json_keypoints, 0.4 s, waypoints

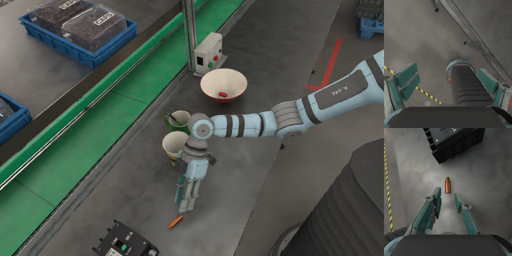R 559 -238 59, 41 45 -79, 39 -87 -29, 30. L 552 212 179, 0 0 -100, 0 -100 0, 120. Camera 561 79 746, -11 -64 -76, -96 26 -8
{"right": {"points": [509.8, -291.2, 154.7, 549.5, -215.7, 66.7, 569.1, -259.8, 52.2]}, "left": {"points": [552.0, 211.8, 299.3, 551.9, 141.9, 179.3, 552.0, 281.9, 179.3]}}

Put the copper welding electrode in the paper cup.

{"right": {"points": [527.3, -274.1, 122.7, 566.3, -198.0, 34.8, 586.3, -241.9, 20.1]}, "left": {"points": [552.1, 211.6, 299.3, 552.1, 141.7, 179.3, 552.1, 281.7, 179.3]}}
